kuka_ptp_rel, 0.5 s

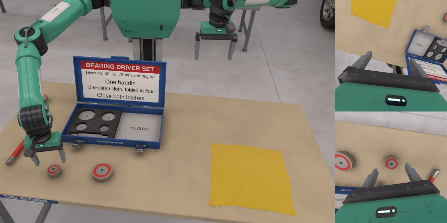R joints 76 31 -90 49 -94 77 10, 763 -337 79, 0 1 -100, 16 -99 -1, 80. L joints 111 50 -94 106 106 -98 56, 546 253 395, 0 0 -100, 0 -100 0, 110. Torso joints 696. Base. Camera 1423 41 876, -76 5 -65, 3 100 3

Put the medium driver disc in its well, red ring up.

R: PTP_REL {A1 -3.28, A2 -2.18, A3 -0.43, A4 -4.05, A5 -0.68, A6 -3.44, A7 -1.02}
R: GRIP(40.0)
L: PTP_REL {A1 0.00, A2 0.04, A3 0.00, A4 0.05, A5 0.00, A6 0.01, A7 0.01}
